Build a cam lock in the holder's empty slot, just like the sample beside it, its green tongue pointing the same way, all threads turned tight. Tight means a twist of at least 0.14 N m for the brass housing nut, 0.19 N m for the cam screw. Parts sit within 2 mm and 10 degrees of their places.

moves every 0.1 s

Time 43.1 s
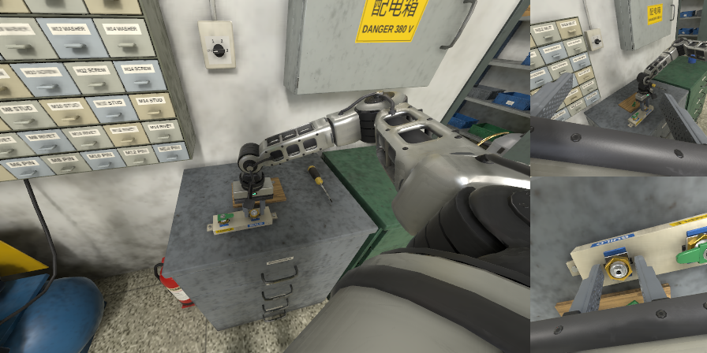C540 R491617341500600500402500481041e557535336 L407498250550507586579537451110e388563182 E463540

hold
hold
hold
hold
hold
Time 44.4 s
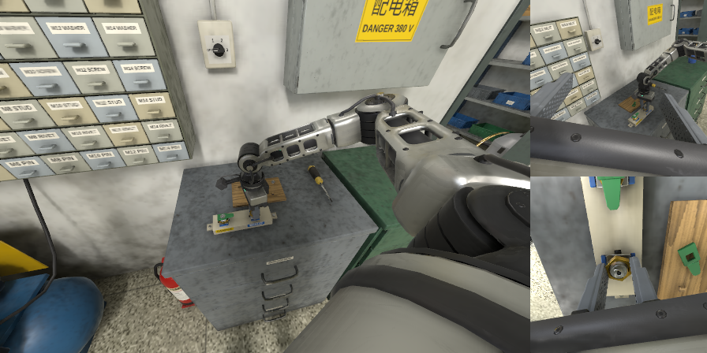C540 R491617341500600500473500596029e558535336 L407497250550507586579537451110e388562182 E463540

R500500499500556500500
R500500499500556500500
R500500499499555500500
R501500499499555500500e500500500
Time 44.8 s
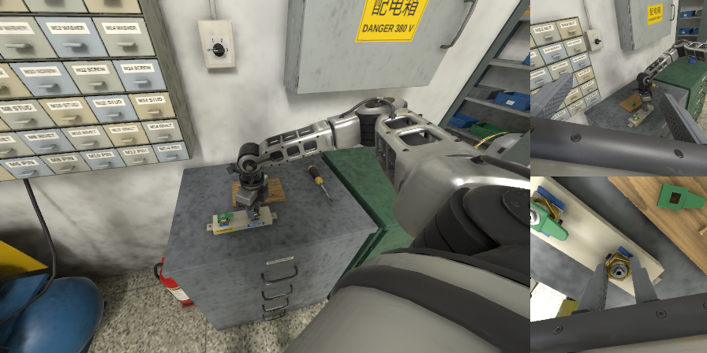C540 R491617341500600500554500584029e558537336 L407497250550507586579537451110e388562182 E463540

R501500499500555500500
R500500499500555500500
R500500499499555500500
R500500499499555500500e500501500
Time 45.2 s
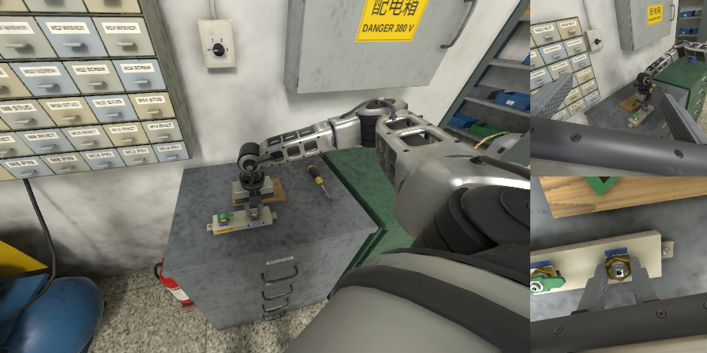C540 R491617341500600500599500517029e559538336 L407497250550507586579537451110e388562182 E463540

R500500498499555500500
R500500498500555500500
R500500499500556500500
R500500499499552500512e500501500
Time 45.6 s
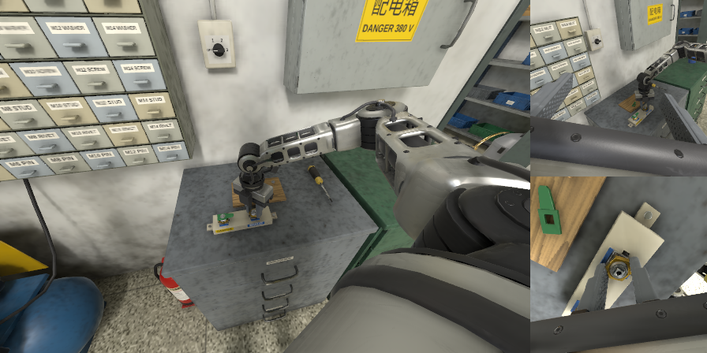C540 R491617341500600501579500438033e559539336 L407497250550507586579537451110e388562182 E463540

R500500499499532500500
R500500500500511500500
hold
R500500500500496500500
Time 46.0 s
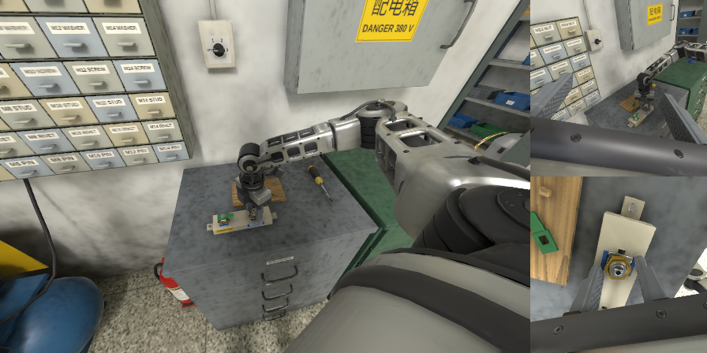C540 R491617341500600500566500425041e559538336 L407497250550507586579537451110e388562182 E463540

R500500500500477500500
R500500500500456500500
R500500500500446500500
R500500500500445500500e498495501
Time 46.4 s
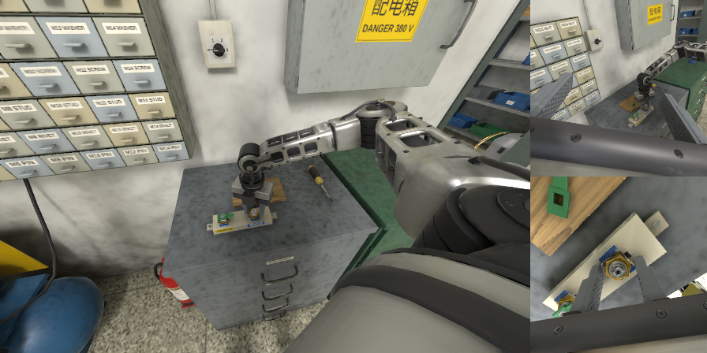C540 R491617341500600500598500481041e559538336 L407497250550507586579537451110e388562182 E463540

R500500500500445500500
R500500500500445500500
R500500500500445500500
R500500500500445500500
